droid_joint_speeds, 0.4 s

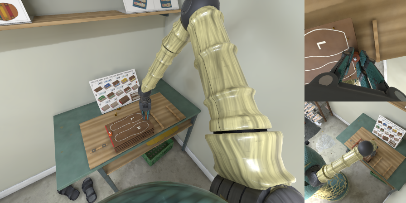R joints 124 19 11 106 -50 -27 61, 706 -263 135, 0 0 -100, -40 -92 0, 19. Torso joints 790. Base. Camera 126 -36 844, 67 -32 -67, -43 -90 0

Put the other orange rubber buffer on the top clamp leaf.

[-0.03, 0.00, 0.01, -0.01, -0.03, 0.01, 0.03, 0.70, 0.000, 0.000, 0.000, 0.000]
